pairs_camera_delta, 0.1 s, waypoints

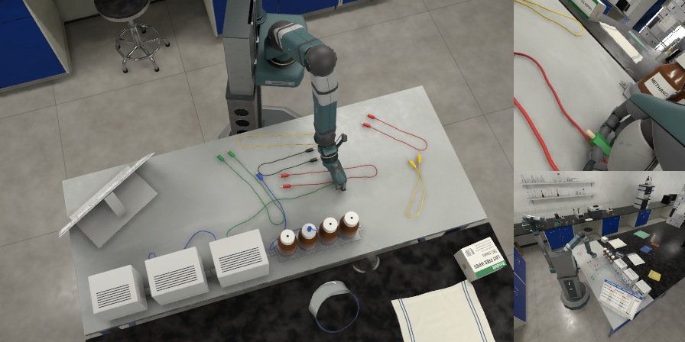R 313 48 2105, 3 41 91, 39 83 -39, 2, tips 18 34 106, 19 59 107, 6 44 68. Base. Camera 1943, -3 -41 -91

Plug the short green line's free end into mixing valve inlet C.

position x=+0 y=-2 z=-1 rotation rx=+0.4 ry=-0.7 rz=-0.3 grip=-2 thumb thumb_x=+1 thumb_y=+13 thumb_z=-6 index index_x=+2 index_y=-13 index_z=-6 middle middle_x=+0 middle_y=+0 middle_z=-2 | base forward=+0 left=+0 turn_left=+0.0
